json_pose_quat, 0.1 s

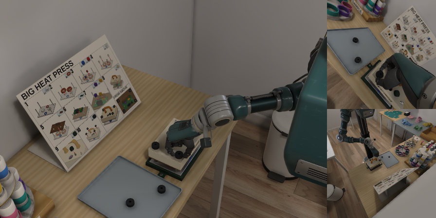R 427 -122 96, 2 -4 -100, 96 27 1, 14, tips 14 26 124, 15 65 125, 7 44 63, -10 43 56, -22 42 51. Base. Camera 73 631 1024, 35 -66 -66, -88 -47 -1
{"arm": {"position": [0.427, -0.122, 0.096], "rotation": [0.021, 0.604, 0.796, -0.007], "gripper": 0.014, "thumb": [0.014, 0.026, 0.124], "index": [0.015, 0.065, 0.125], "middle": [0.007, 0.044, 0.063], "ring": [-0.010, 0.043, 0.056], "little": [-0.022, 0.042, 0.051]}, "base": [0.000, 0.000, 0.000]}

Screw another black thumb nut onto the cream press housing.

{"arm": {"position": [0.427, -0.121, 0.096], "rotation": [0.058, 0.562, 0.825, -0.030], "gripper": 0.017, "thumb": [0.014, 0.024, 0.124], "index": [0.015, 0.068, 0.125], "ring": [-0.010, 0.044, 0.056]}}
